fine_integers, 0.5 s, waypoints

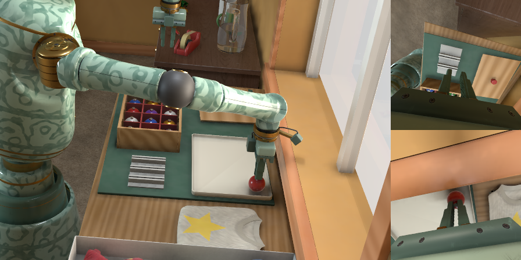R 618 -394 831, 0 0 -100, -29 -96 0, 10. L 510 239 958, 0 0 -100, 96 -28 0, 20. Base. Camera -31 -1631 1768, 29 81 -51, 95 -29 9
61817,-39377,83130,-31071,4533,-27,957,51034,23873,95806,25150,18822,-55,2042,0,0,0

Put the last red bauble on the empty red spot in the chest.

61235,-38770,89165,-31076,4549,-26,754,51050,23869,95807,25150,18822,-54,2042,0,8,1
